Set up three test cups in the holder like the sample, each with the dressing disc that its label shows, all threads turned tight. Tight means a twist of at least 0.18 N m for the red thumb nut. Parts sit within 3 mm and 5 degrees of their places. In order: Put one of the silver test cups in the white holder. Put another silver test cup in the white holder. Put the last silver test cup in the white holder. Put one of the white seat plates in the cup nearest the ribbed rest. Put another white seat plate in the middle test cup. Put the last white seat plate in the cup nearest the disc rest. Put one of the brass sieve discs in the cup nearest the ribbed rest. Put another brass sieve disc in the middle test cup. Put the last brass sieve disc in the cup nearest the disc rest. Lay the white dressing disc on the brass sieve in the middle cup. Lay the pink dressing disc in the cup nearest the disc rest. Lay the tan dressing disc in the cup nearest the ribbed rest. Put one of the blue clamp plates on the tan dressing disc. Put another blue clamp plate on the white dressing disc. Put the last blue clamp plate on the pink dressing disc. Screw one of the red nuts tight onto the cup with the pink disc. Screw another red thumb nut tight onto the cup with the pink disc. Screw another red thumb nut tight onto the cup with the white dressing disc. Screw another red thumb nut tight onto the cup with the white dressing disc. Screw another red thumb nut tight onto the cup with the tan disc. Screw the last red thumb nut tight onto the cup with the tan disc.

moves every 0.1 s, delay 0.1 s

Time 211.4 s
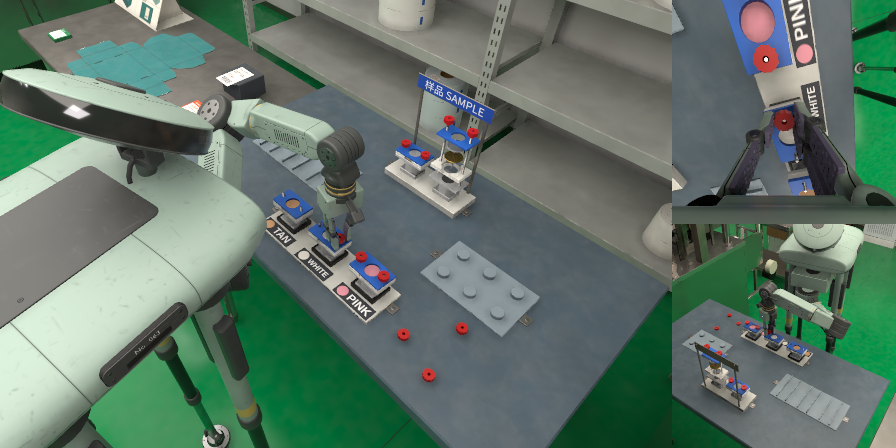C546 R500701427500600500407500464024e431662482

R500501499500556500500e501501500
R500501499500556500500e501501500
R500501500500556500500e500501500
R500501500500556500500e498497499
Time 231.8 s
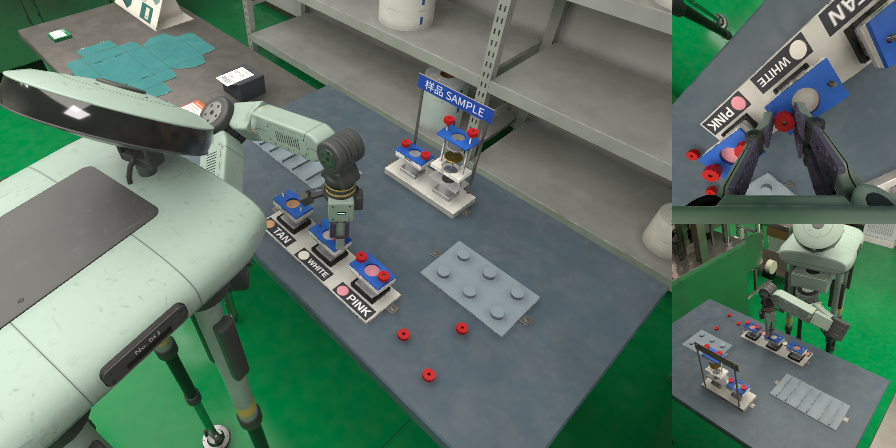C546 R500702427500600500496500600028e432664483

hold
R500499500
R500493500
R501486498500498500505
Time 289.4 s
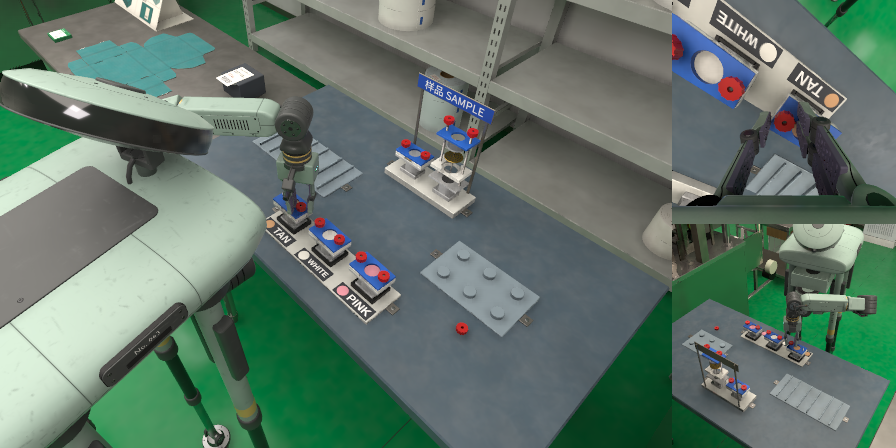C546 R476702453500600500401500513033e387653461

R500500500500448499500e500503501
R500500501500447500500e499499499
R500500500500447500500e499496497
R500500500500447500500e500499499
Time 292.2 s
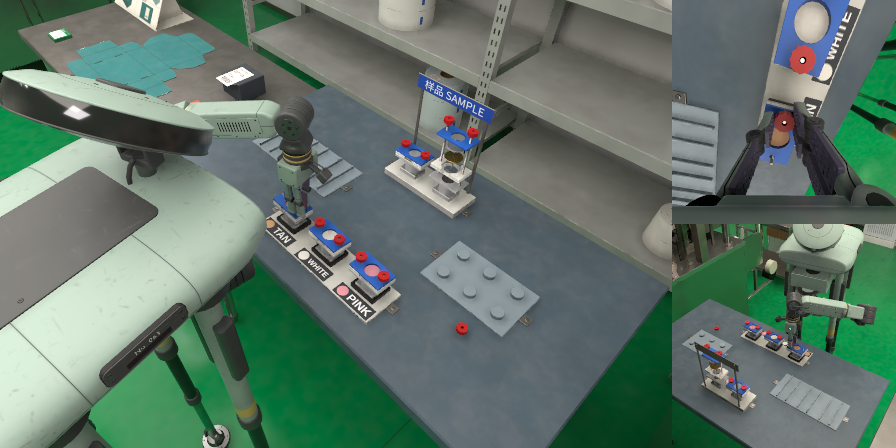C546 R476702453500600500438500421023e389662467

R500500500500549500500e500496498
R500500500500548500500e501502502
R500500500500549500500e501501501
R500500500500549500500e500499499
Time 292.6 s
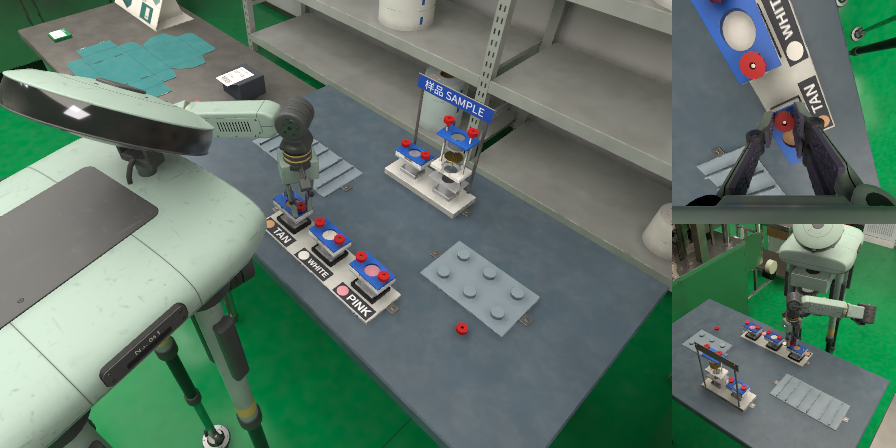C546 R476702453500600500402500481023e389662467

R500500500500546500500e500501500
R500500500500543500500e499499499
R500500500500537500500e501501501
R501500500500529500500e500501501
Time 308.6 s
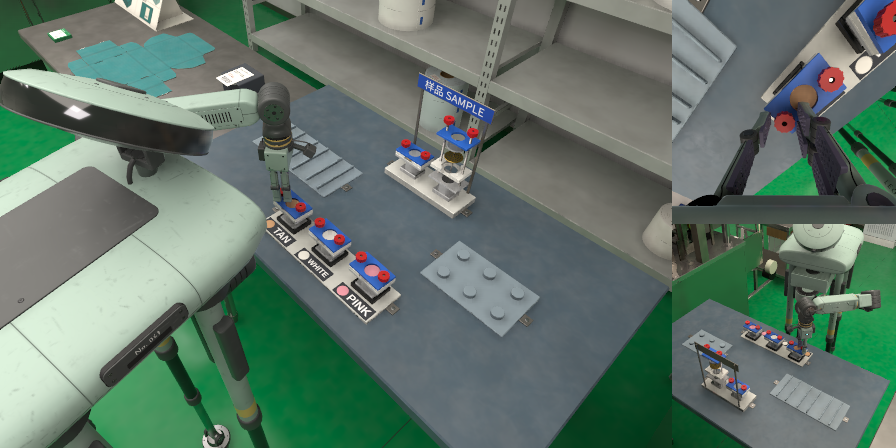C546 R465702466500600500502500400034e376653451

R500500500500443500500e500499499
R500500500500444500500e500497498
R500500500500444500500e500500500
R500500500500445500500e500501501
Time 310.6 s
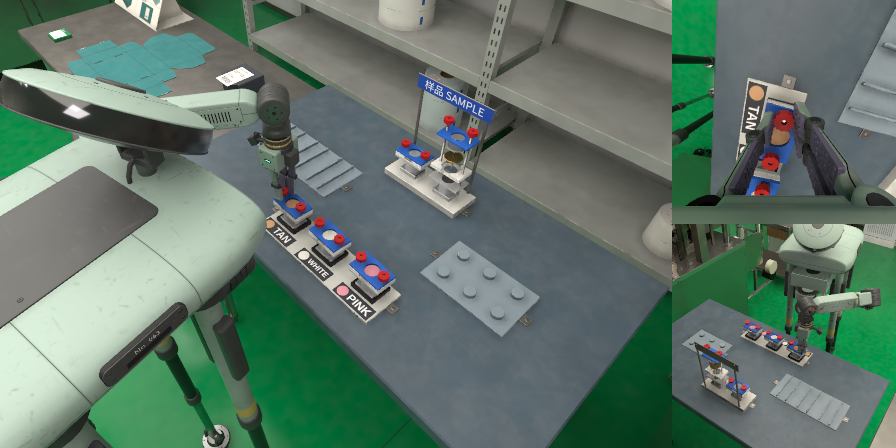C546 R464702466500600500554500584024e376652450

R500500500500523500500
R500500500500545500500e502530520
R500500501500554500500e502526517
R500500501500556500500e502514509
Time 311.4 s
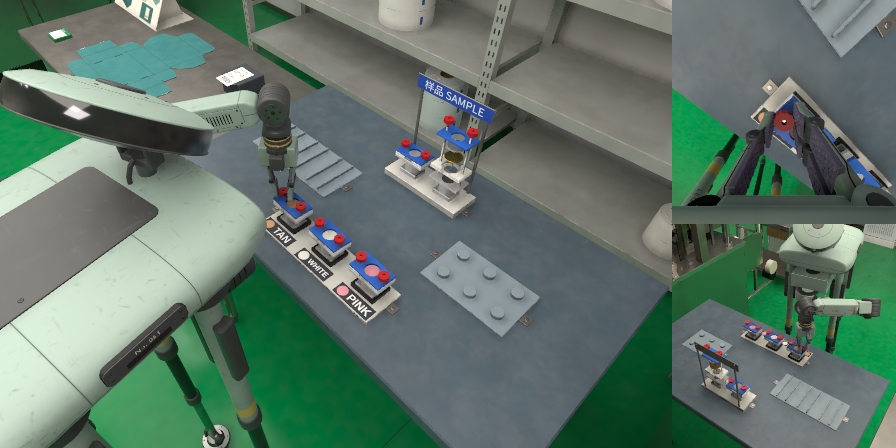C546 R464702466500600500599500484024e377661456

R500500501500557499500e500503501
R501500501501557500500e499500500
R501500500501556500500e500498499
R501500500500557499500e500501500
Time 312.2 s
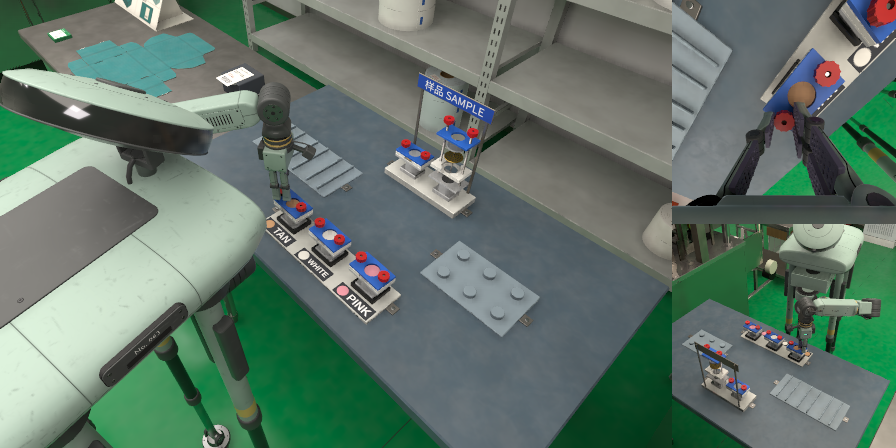C546 R464702466500600500473500404024e377662457

R501501500500556500500e499502501
R501500500500556500500e499500500
R501500500500556500500e500498499
R501500500500558500500e500501501
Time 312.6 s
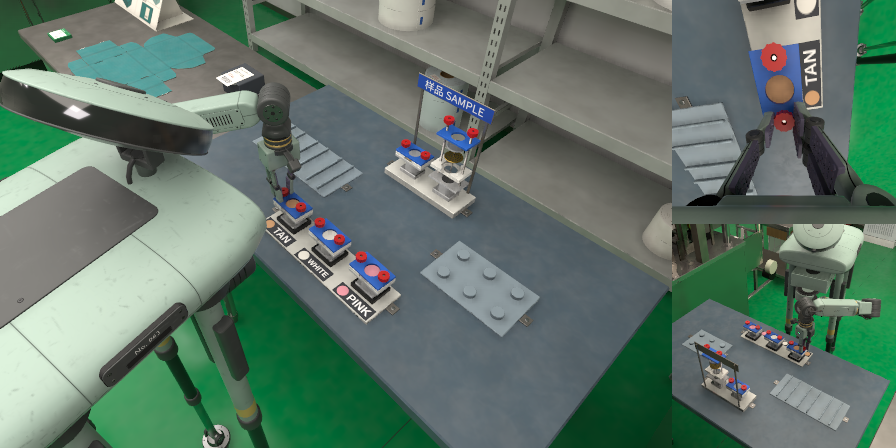C546 R464702466500600500411500454024e377662457

R500500500500557500490e500502501
R500500500500556500500e499500499
R500500499500557500500e499498498
R500500499500556500500e501506504
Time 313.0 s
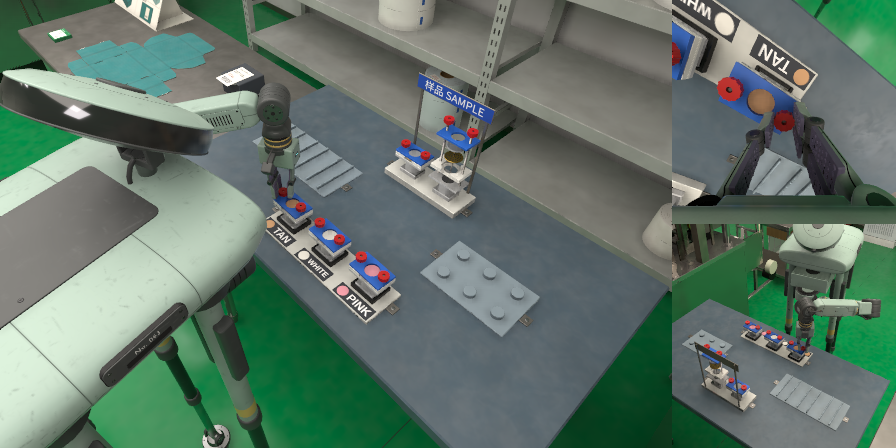C546 R464702466500600500407500537024e377662457

R500500500500556500500e504519512
R500500500500554500500
R500500500500533500500
R500500500500512500500
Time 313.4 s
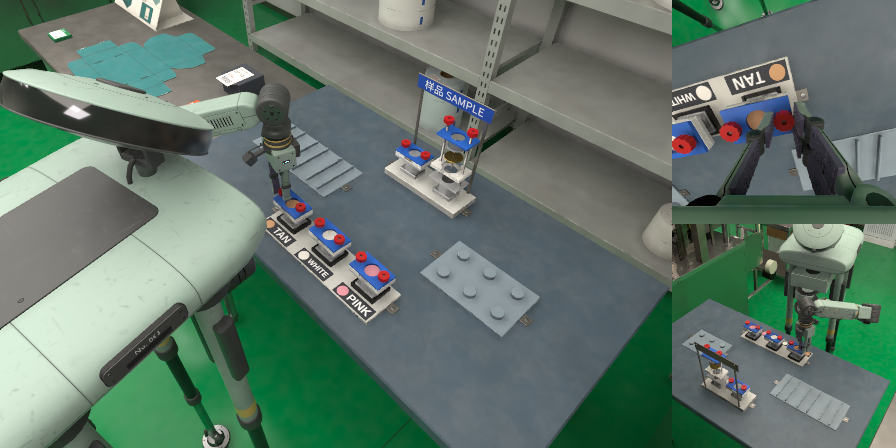C546 R464702466500600500463500593023e379669461

hold
hold
R500500500500477500510e496484491
R500500500500454500500
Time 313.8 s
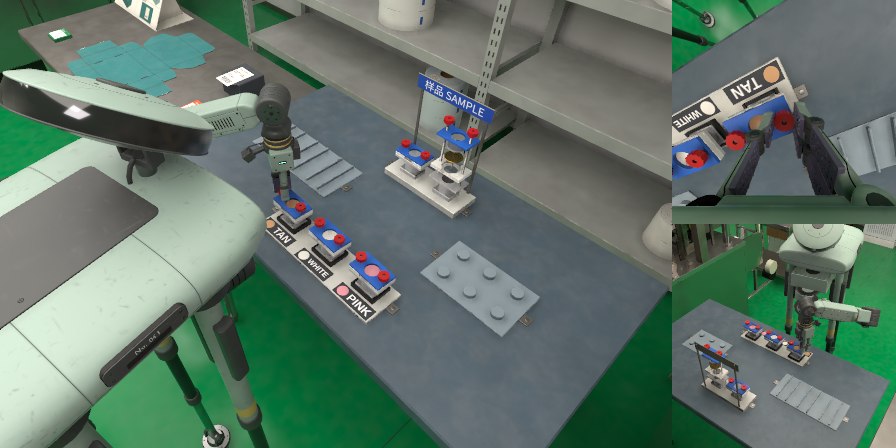C546 R465702466500600500473500596023e379671462

R500500500500445500500e493466479
R500500500500444500500
R500500500500443500500
R500500500500443500500e499481487
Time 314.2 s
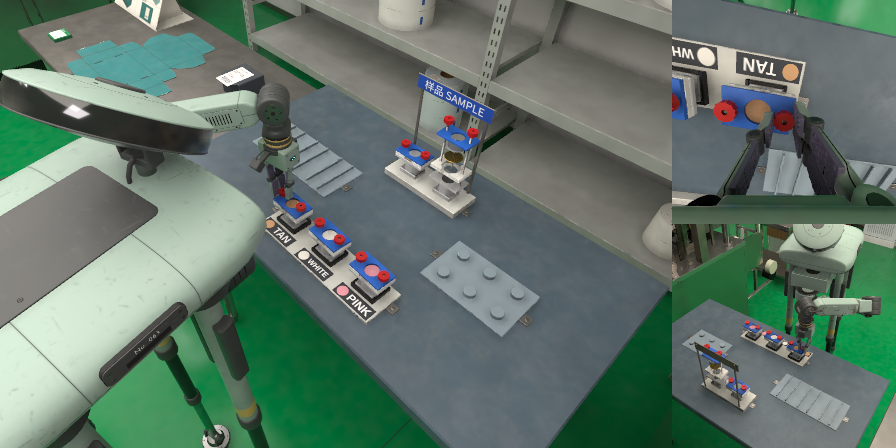C546 R464702466500600500415500553023e377658454

R500500500500443500500e500496497
R500500501500443500500e500501501
R500500501500444500500e500498499
R500500500500443500500e500497498
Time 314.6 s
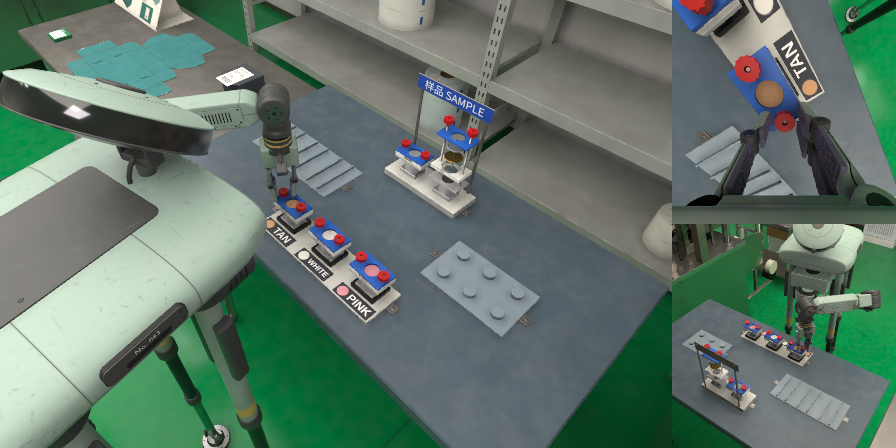C546 R465702466500600500404500474034e376653451

R500500500500444500500e500501500
R500500500500443500500e500505503
R500500500500443500500e500505503
R499500500500443500500e499500499
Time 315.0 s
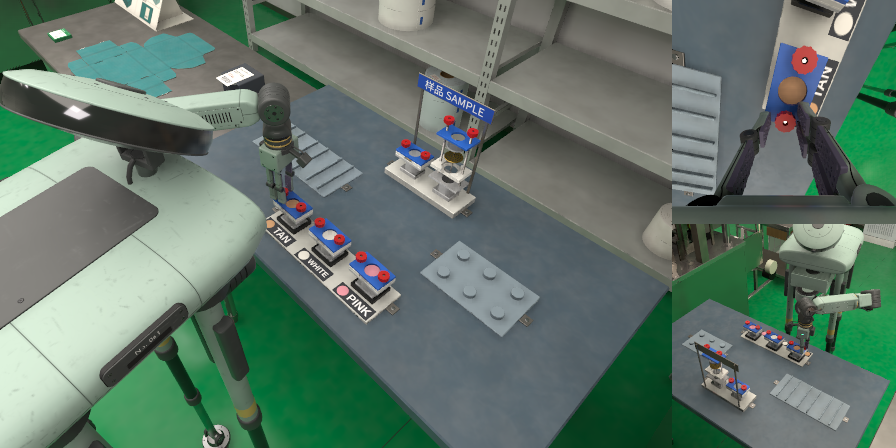C546 R465702466500600500455500411034e376653451

R499500500500444500500e499497497
R500500500500443500500e500499499
R500500500500444500500e500501501
R500500500500444500500e500499499
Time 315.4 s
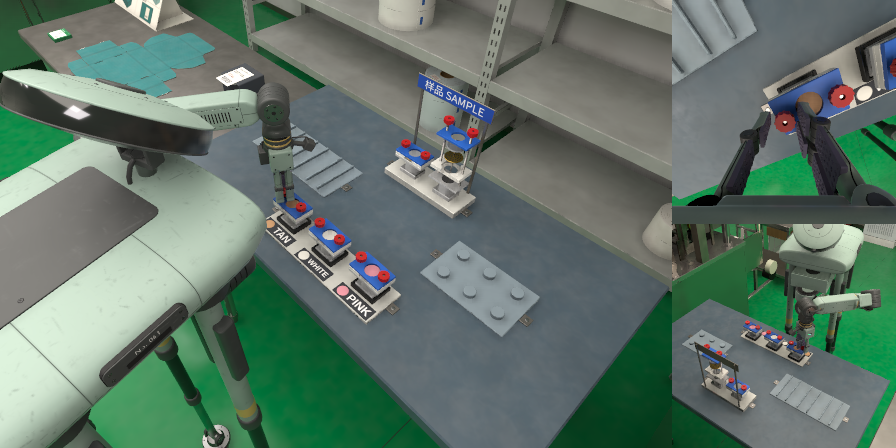C546 R464702466500600500535500407034e376653451

R500500500500444500500e500497498
R500500500500443500500e500500500
R500500500500443500500e500504503
R500500499500443500500e500504503
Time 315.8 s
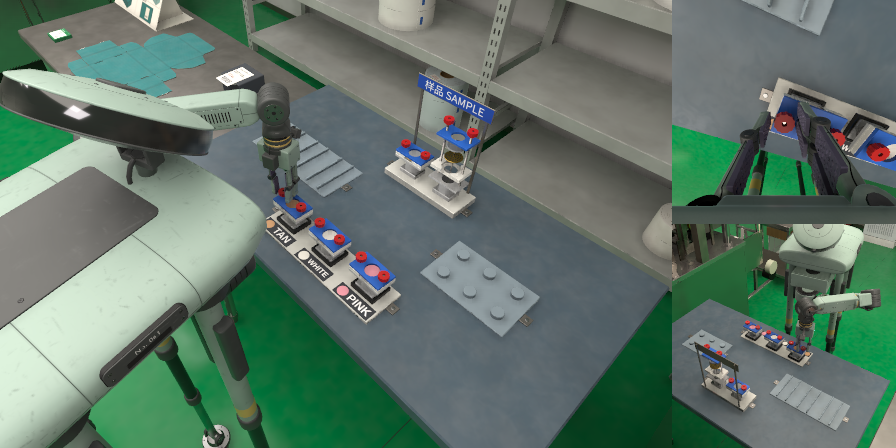C546 R464702466500600500593500463034e376653450

R500500499500443500500e500500500
R500500500500443500500e500497498
R500500500500444500500e500499499
R500500500500449500500e501499500
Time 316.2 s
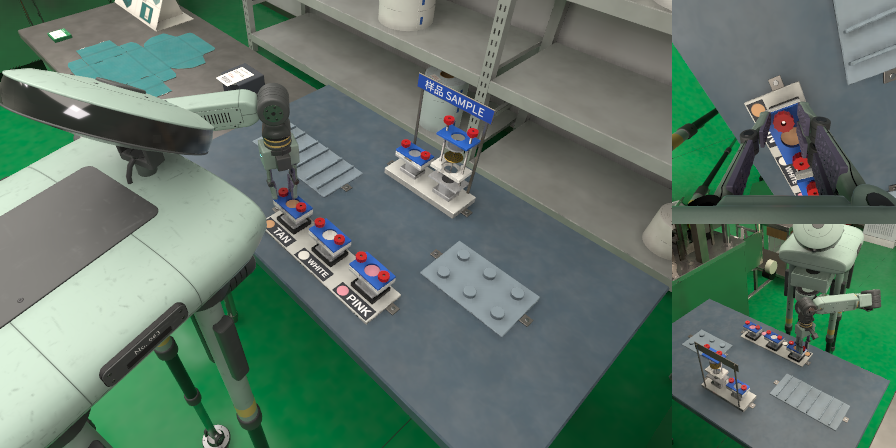C546 R464702466500600500589500545034e376653451

R500500500500466500500e501499500
R500500500500487500500
hold
R500500500500500500482
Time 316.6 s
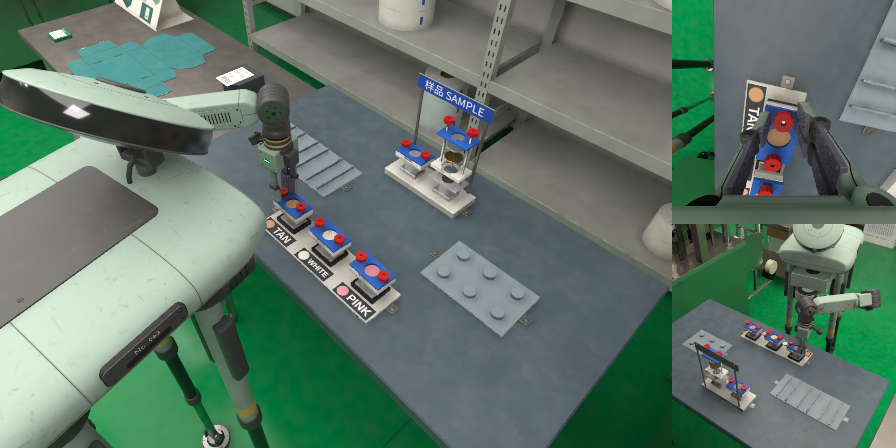C546 R464702466500600500557500582034e376653450

hold
hold
hold
hold
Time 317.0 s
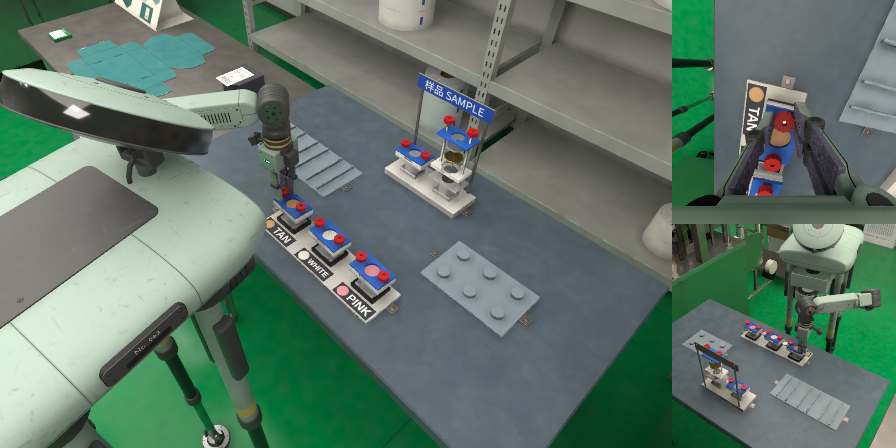C546 R464702466500600500557500582024e376653450

hold
R500500500500504500500
R500500500500524500500
R500500500500545500500
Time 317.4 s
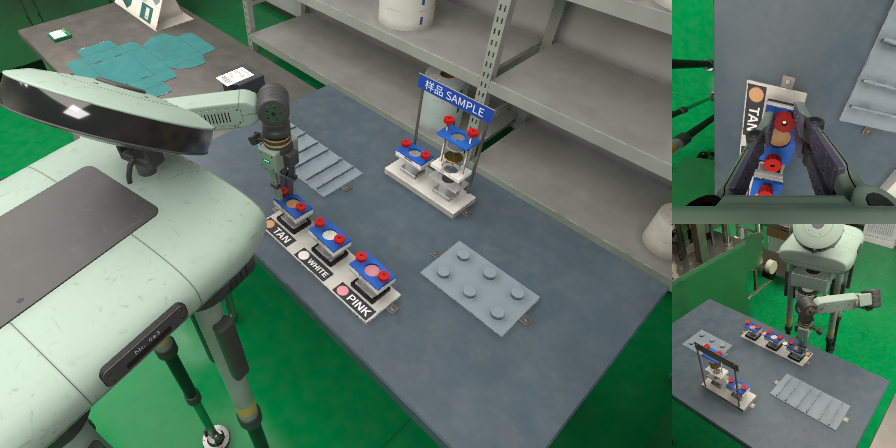C546 R464702466500600500558500582024e376653450

R500500500500555500500e503526517
R500500500500557500500e503515510
R500500500500556501500e502504504
R500500500500557501500e501498500
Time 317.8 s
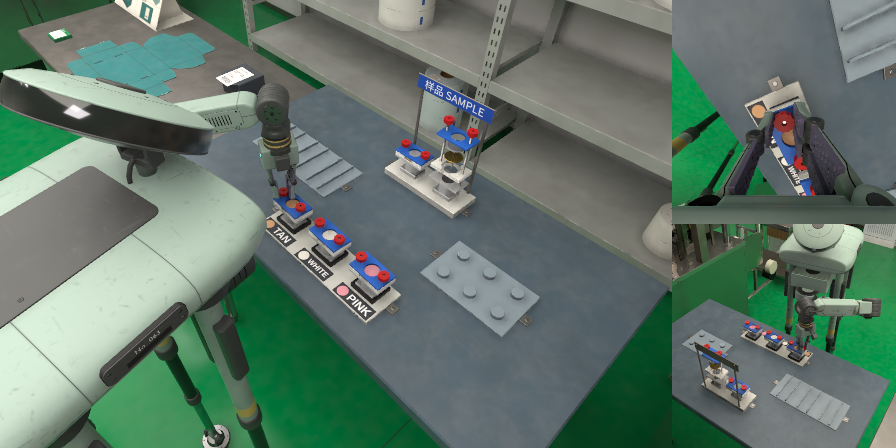C546 R464702466500600500598500521024e377662456

R500500500500557500500e501498499
R500500500500557500500e500500500
R500500500500557500500e501501501
R500500501500556500500e500500500
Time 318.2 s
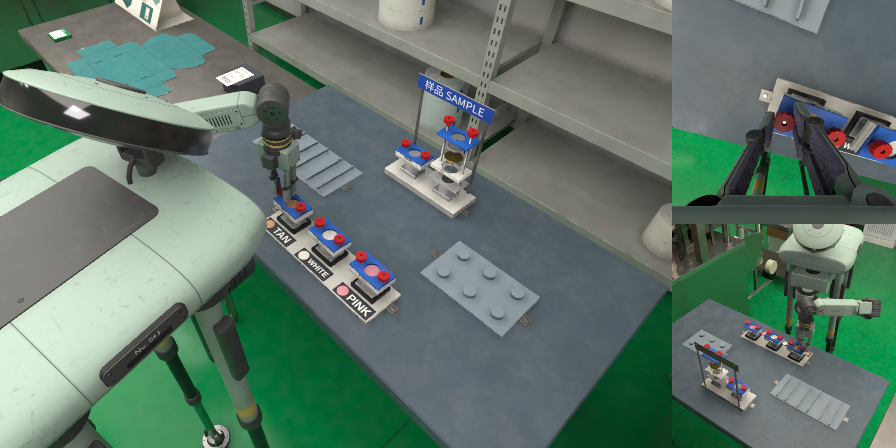C546 R464702466500600500581500442024e377662456

R500500500500557500500e500498499
R500500500501557500500e501501501
R500500500501557500500e501501501
R500500500500558500500e501499500
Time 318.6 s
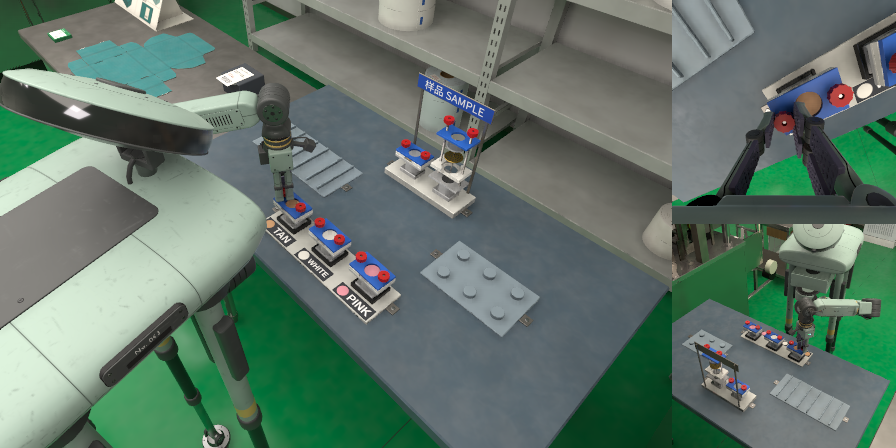C546 R464702466500600500512500401024e377662457

R500500500500556500500e500498499
R500500500500558500500e500500500
R500500500500557500500e500501501
R500500500500556500500e500499500
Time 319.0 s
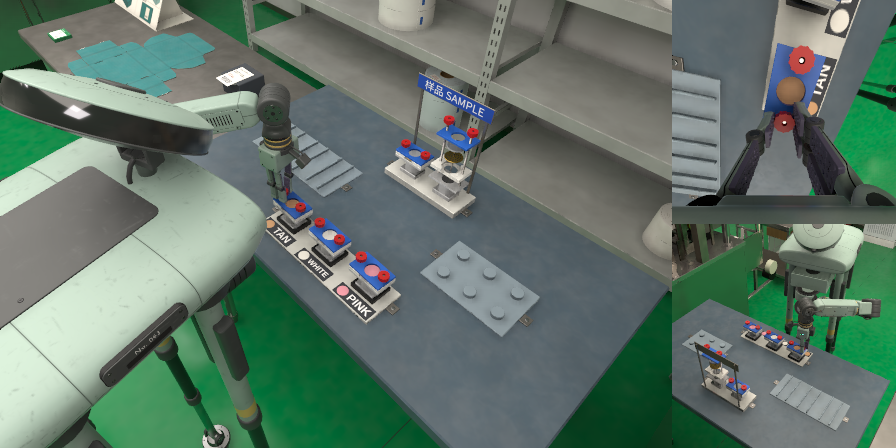C546 R464702466500600500433500425024e377662457

R500500500500556500500e500498499
R500500500500556500500e500501500
R500500500500557500500e499503501
R500500500500557500500e499500500
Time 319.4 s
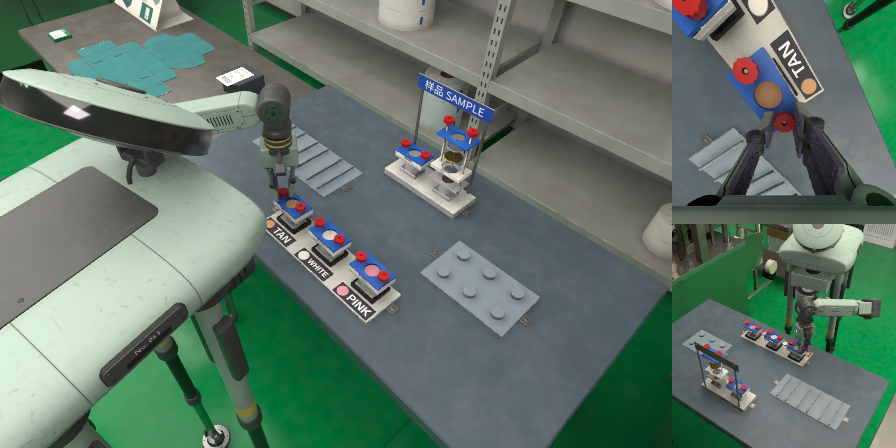C546 R464702466500600500401500488024e377662457

R500500500500556500500e499498499
R500500500500557500500e500506503
R500500500500557500500e505520512
R500500500500553500500
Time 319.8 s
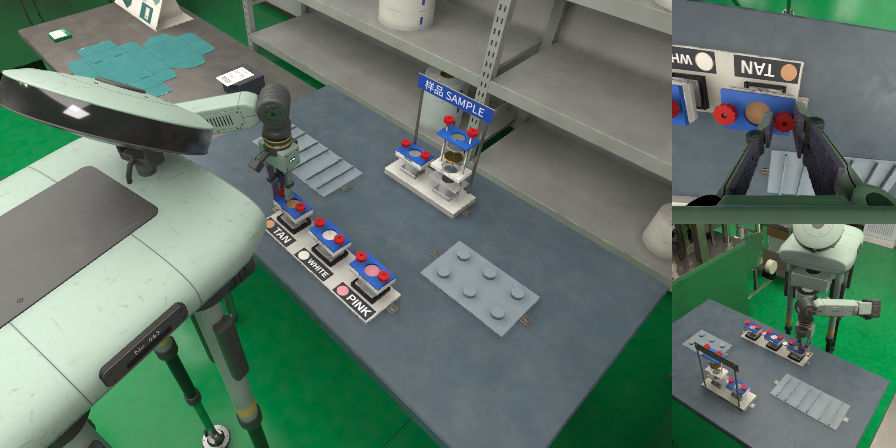C546 R464702466500600500432499573024e377663457

R500500500499533500500
R500500500499512500500
R500500500500502500500
hold
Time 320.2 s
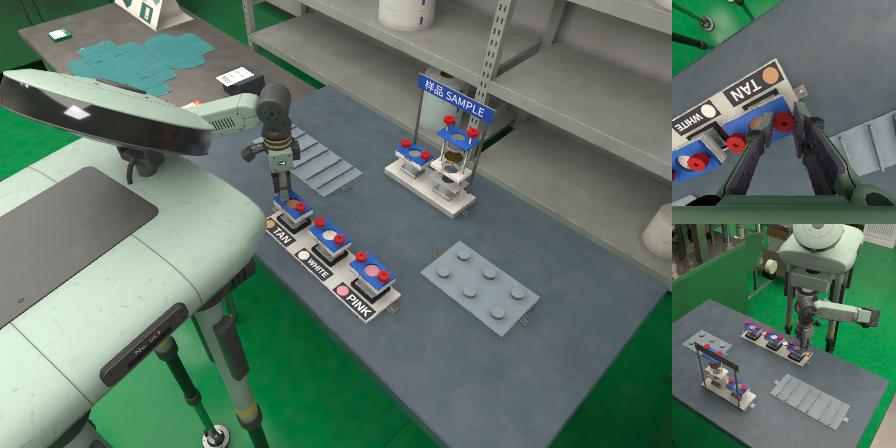C546 R464702466500600500476500597024e380671462

R500500500500496500510e498495497
R501500500500478500500e495484491
R501500500500459500500
R500500500500449500500e493470481
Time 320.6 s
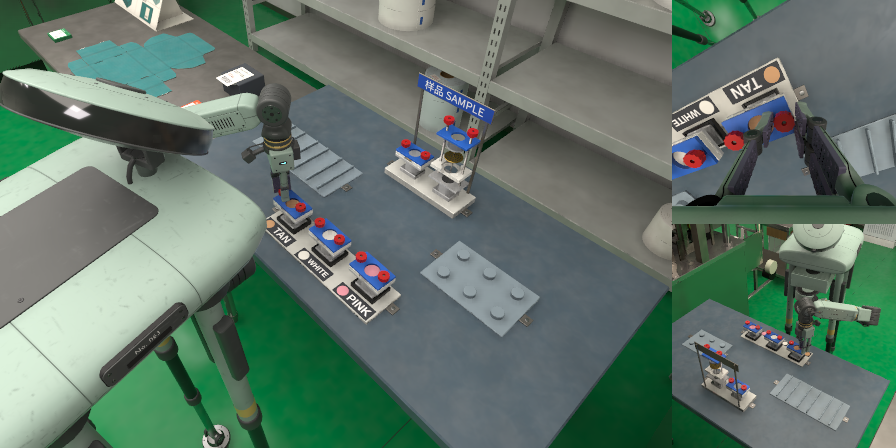C546 R464702466500600500464500593031e379668461

R500500500500447499500
R500499500500446499500
R500500500500447500500e498481487
R500500501500447500500e499487491
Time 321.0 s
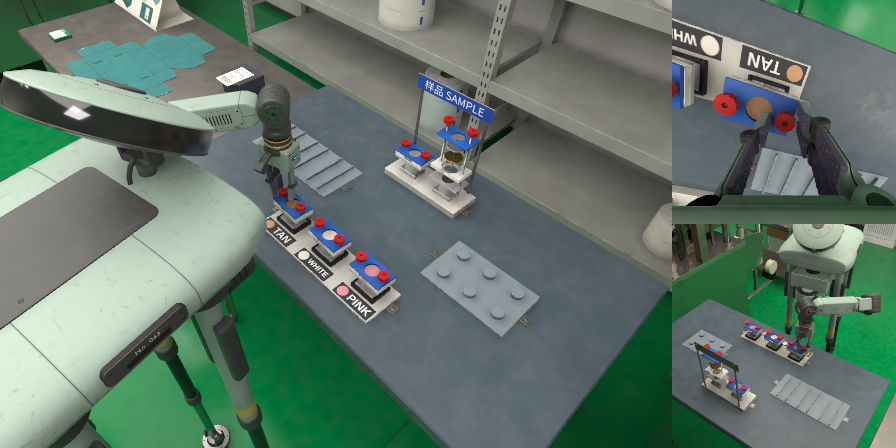C546 R465702466500600500409500543034e376656453

R500500501500447500500e499494496
R499500500500446500500e499500500
R500500500500447500500e499503502
R500500500500447500500e500501500
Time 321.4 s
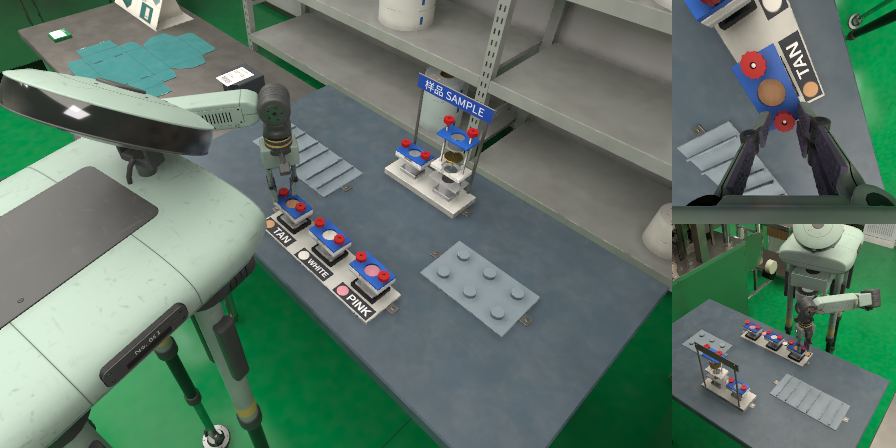C546 R464702466500600500406500466034e376653451

R500500500500446500500e500500499
R500500500500447500500e499502501
R500500500500447500500e499503502
R500500500500448500500e499500500
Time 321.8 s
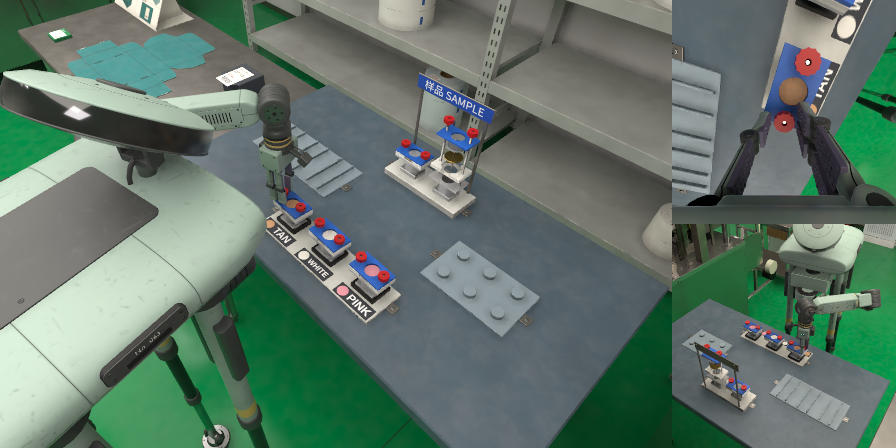C546 R464702466500600500458500409034e376653451

R500500500501446500500e499498498
R500500500501447500500e499501500
R500500500500451500500e500502501
R500500500500468500500
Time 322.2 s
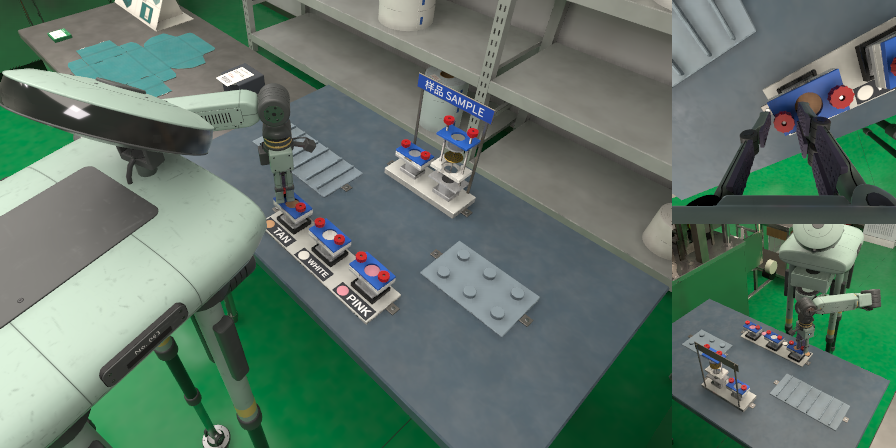C546 R464702466500600500533500406034e376653451

R500500500500488500500e500500500
hold
R500500500500500500482
hold
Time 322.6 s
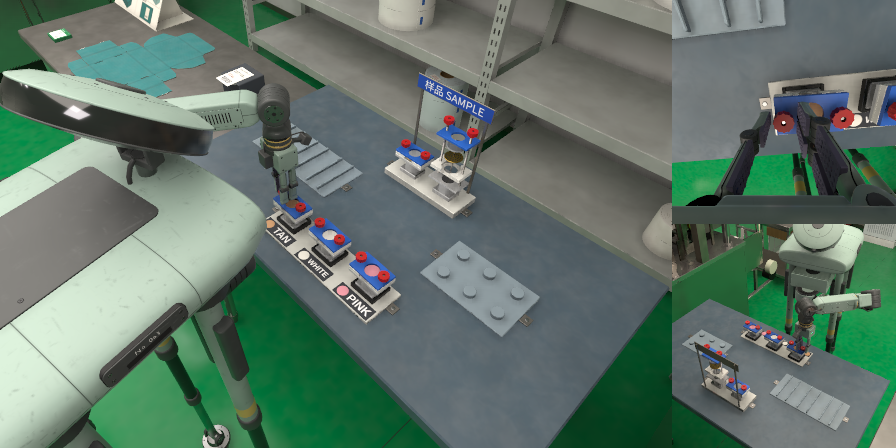C546 R464702466500600500559500419034e376653451

hold
hold
hold
hold
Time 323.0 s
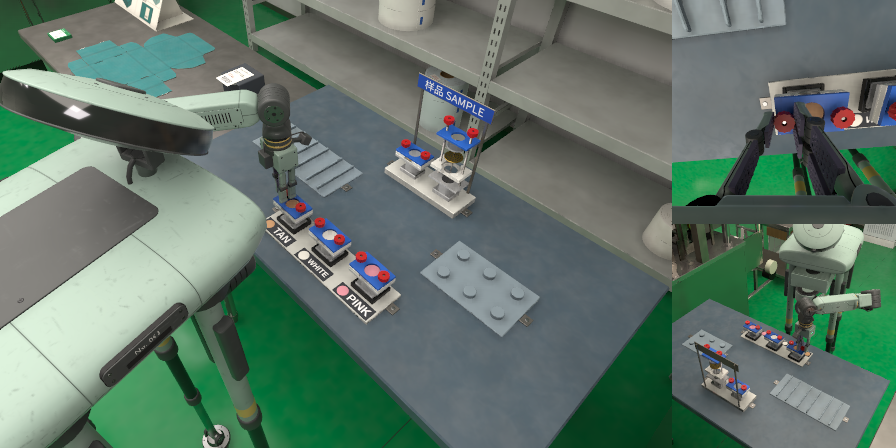C546 R464702466500600500559500419024e376653451

R500500500500504500500
R500500500500520500500
R500500500500538500490
R500500500499547500500e503525517
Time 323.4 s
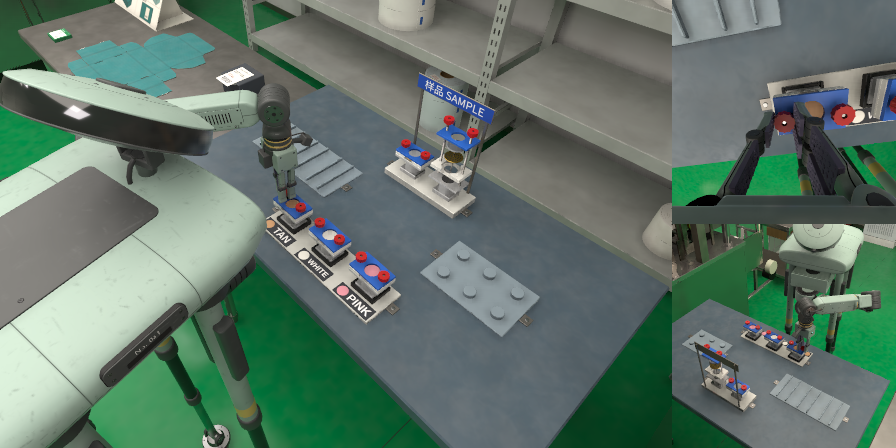C546 R464702466500600500549501413024e376655452

R500500500499549500500e502514509
R500500500500549500500e501503502
R500500500500550500500e500500500
R500500500500549500500e500499500
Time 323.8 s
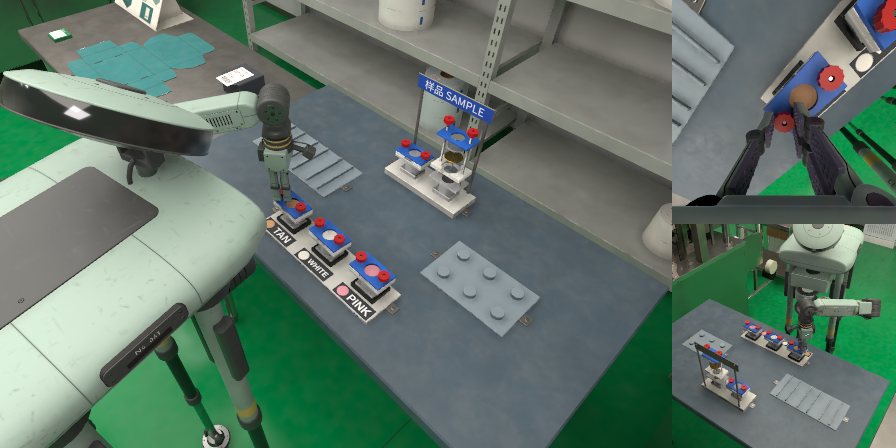C546 R464702466500600500480500402023e377662456

R500500500500550500500e501499500
R500500500500550500500e501499500
R500500500500549500500e501498499
R500500500500549500500e501498499
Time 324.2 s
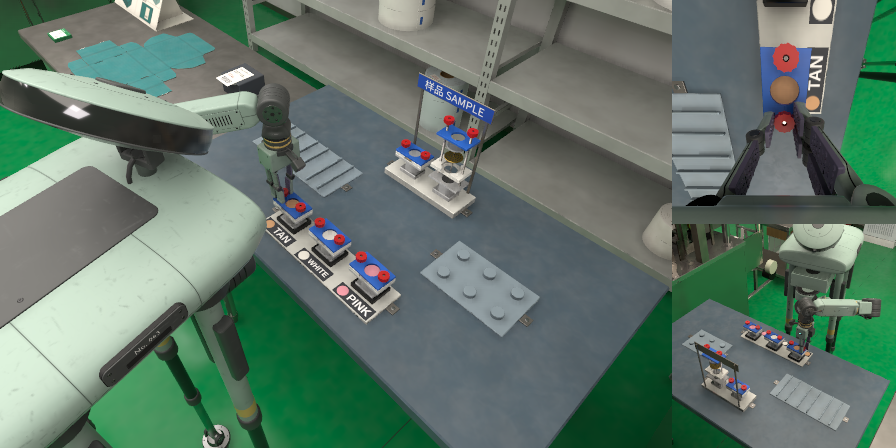C546 R464702466500600500420500440023e377662456

R500500500500549500500e502504503
R500500500500547500500e501501501
R500500501500543500500e501501501
R500500500500537500500e500496498
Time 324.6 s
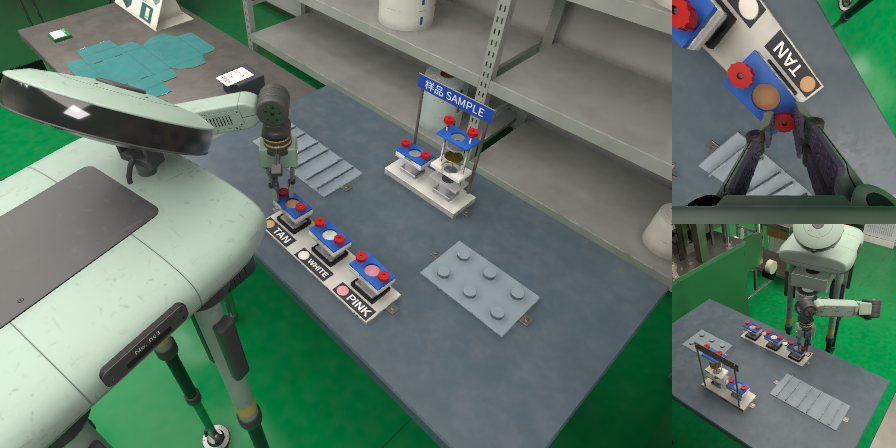C546 R464702466500600500400500506023e377662457

R500500500500530500500e500498499
R500500500501523500500
R500500500501520500500e501500500
R500500501500518500500e500493496
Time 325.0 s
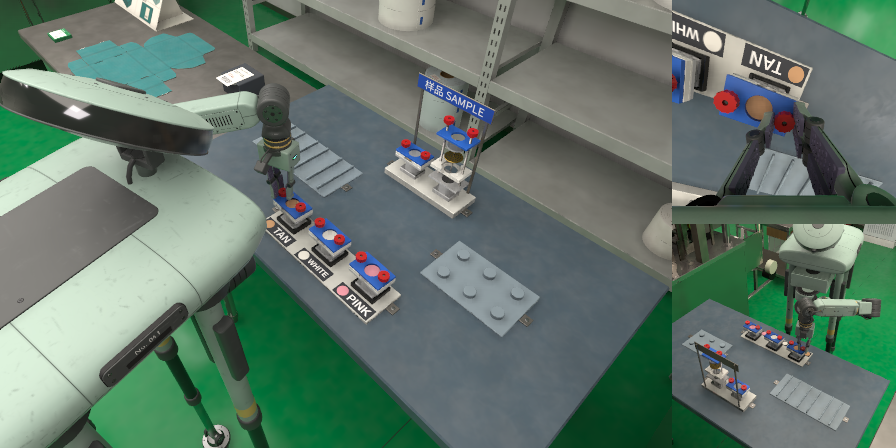C546 R464702466500600500413500550023e377663457

R500500500500516500500
R500500500500510500500
hold
hold
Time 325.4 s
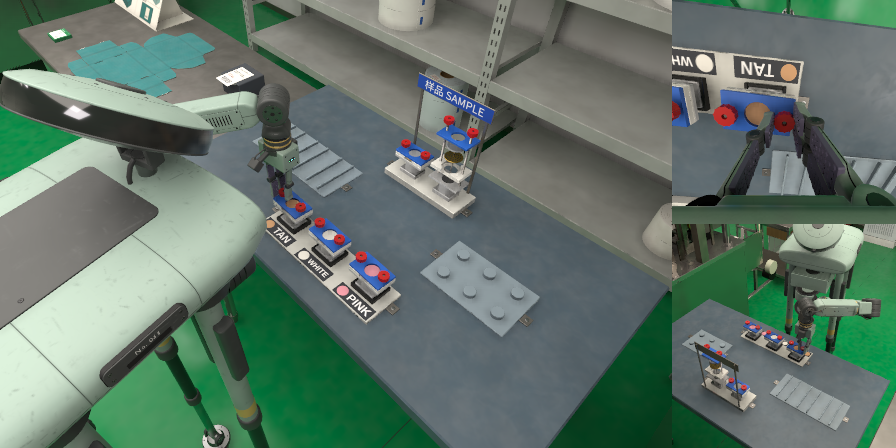C546 R464702466500600500426500567023e377662457

R500500500501507500500
R500500500500515500500e502507505
R500500500500519500500
R500500500500519500500
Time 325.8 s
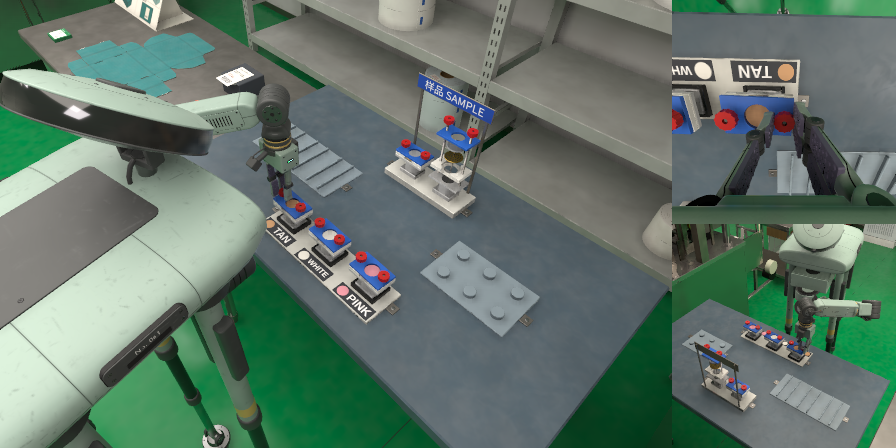C546 R464702466500600500434500576023e377664458

R500500500500519500500
R500500500500518500500
R500500500500511500500
Re501499500
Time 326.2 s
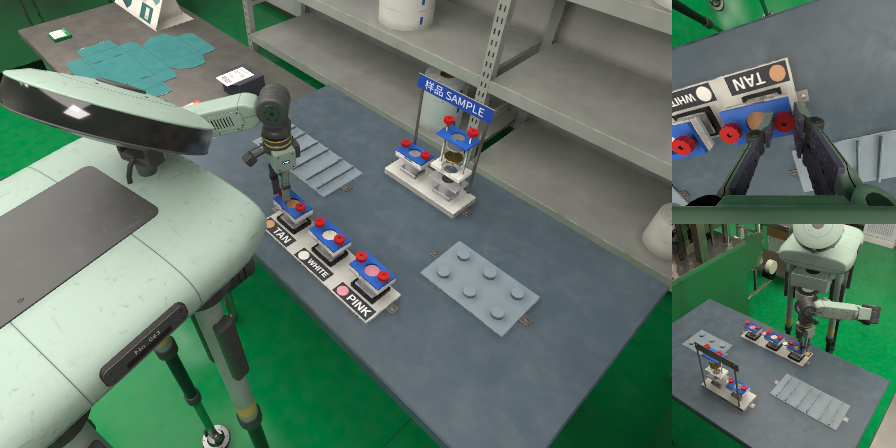C546 R464702466500600500457500590023e378669461

hold
hold
R500500500500500500510
hold
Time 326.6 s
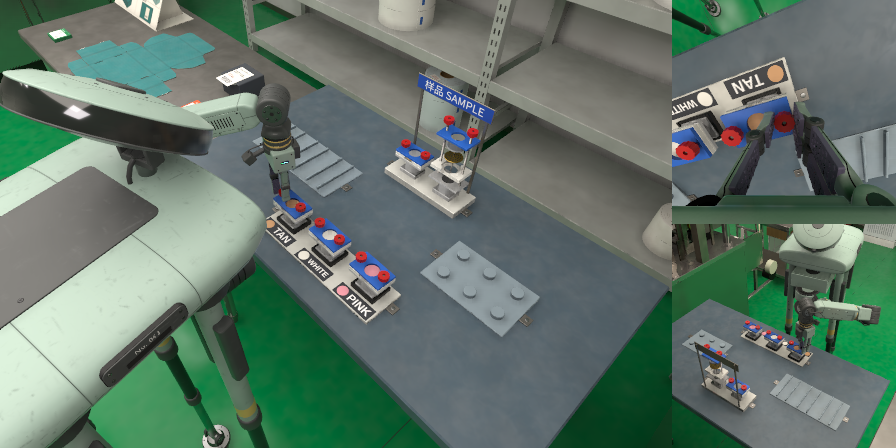C546 R464702466500600500461500592023e378669461

hold
hold
R500500500500497500500
R501500500500485500500
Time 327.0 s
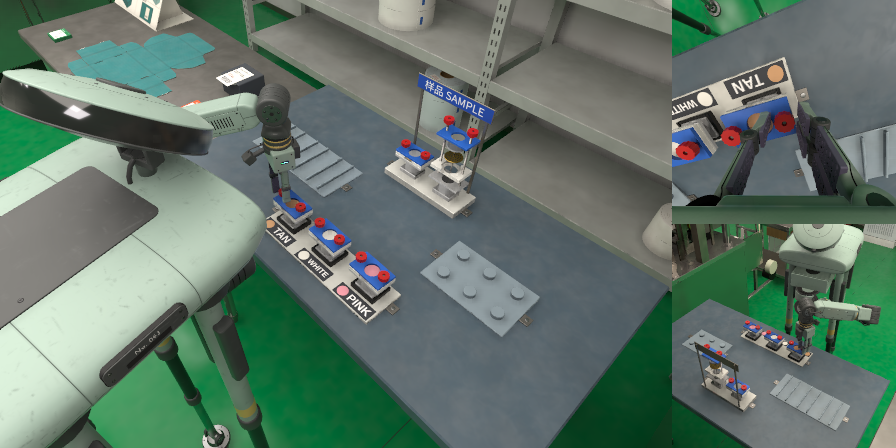C546 R464702466500600500461500592034e378669461

R500500500500474500500
R500500500500480500500
hold
hold
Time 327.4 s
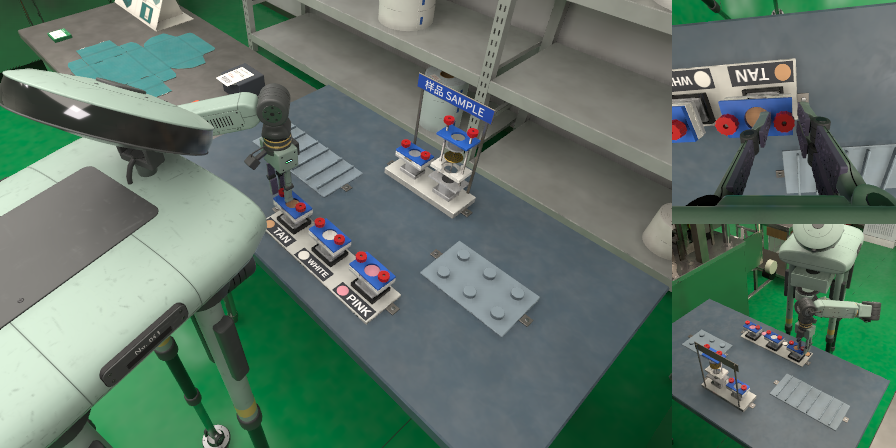C546 R464702466500600500438500579034e378665458

R500500500500500500482
hold
hold
hold
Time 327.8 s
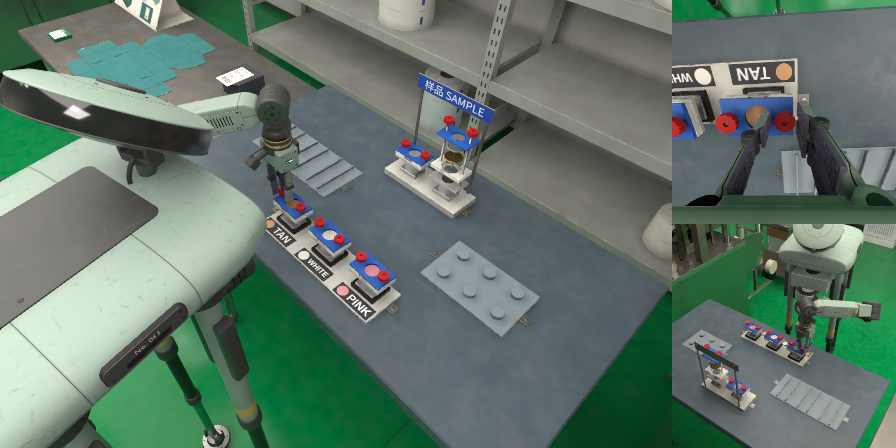C546 R465702466500600500437500578030e378665458

R500500500
hold
hold
hold
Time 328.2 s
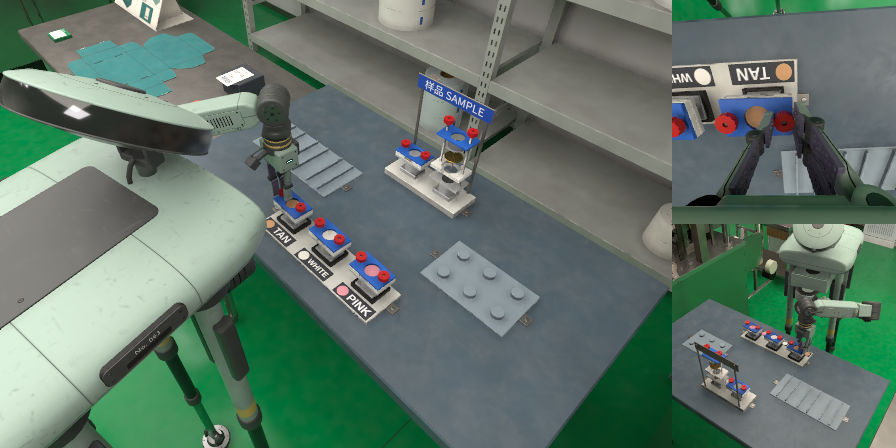C546 R464702466500600500437500578024e378665458

R500500500500502500500
R500500500500508500500
R500500500500515500500e502506504
R500500500500519500500
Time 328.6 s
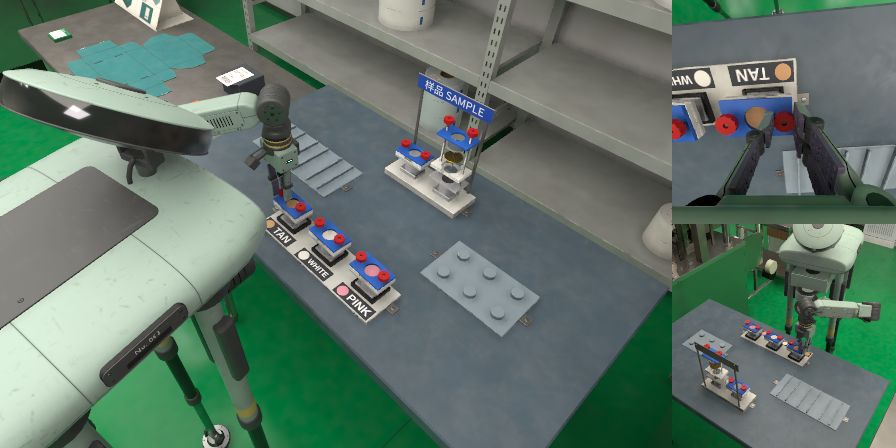C546 R464702466500600500441500581023e378666459

R500500500500519500500
R500500500500519500500
R500500500500518500500
R500500500500512500500
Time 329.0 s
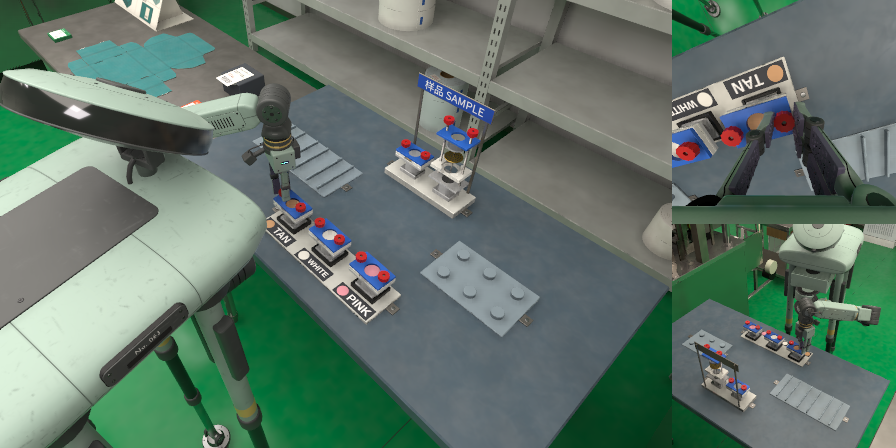C546 R464702466500600500465500594023e379670461

hold
hold
R500500500500501500513
hold
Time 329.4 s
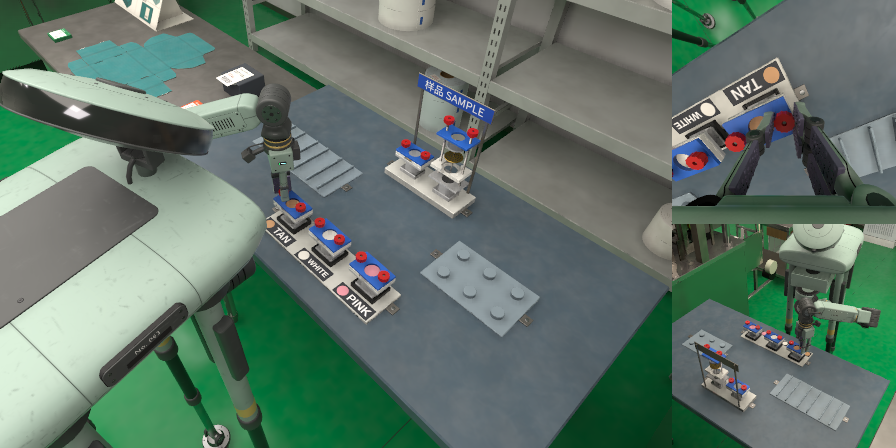C546 R464702466500600500474500597023e379672462

hold
hold
R500499500
R500494500
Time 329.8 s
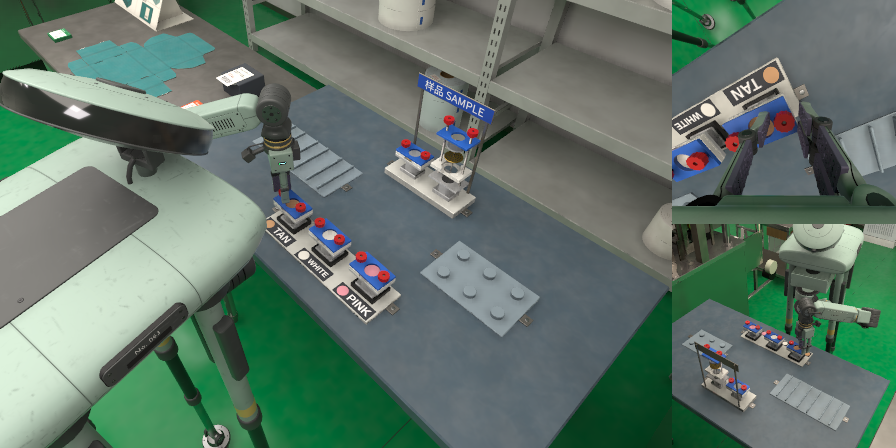C546 R464702466500600500475500597037e380672462

R500488500500500500540
R499478499500500500540e502485497
R498469499500500500540
R496461496500500500540
